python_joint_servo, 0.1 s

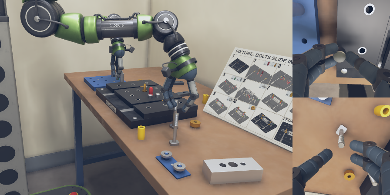R joints 26 -14 109 -27 -65 -135, 368 -412 132, 0 0 -100, -41 91 0, 26, tips 0 -22 146, 12 21 146, -12 21 146. L joints -5 -11 100 39 -88 92, 384 125 97, 0 1 -100, -5 -100 -1, 10, tips 0 14 145, 12 -13 147, -12 -13 146. Torso joints 795. Base. Camera -77 -1020 413, 45 83 -33, 88 -46 5
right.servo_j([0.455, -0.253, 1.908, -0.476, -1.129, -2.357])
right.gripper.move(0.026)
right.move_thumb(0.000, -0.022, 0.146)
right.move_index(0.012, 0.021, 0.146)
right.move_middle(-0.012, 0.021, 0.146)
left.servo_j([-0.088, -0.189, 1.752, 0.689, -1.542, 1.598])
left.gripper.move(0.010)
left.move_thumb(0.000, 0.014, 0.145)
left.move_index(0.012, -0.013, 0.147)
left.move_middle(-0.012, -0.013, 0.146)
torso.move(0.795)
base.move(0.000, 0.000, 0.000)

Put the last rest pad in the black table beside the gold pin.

right.servo_j([0.455, -0.252, 1.908, -0.475, -1.128, -2.358])
right.gripper.move(0.027)
left.servo_j([-0.279, -0.085, 1.668, 0.693, -1.476, 1.701])
left.gripper.move(0.000)
left.move_thumb(0.000, 0.005, 0.142)
left.move_index(0.012, -0.007, 0.144)
left.move_middle(-0.012, -0.006, 0.144)
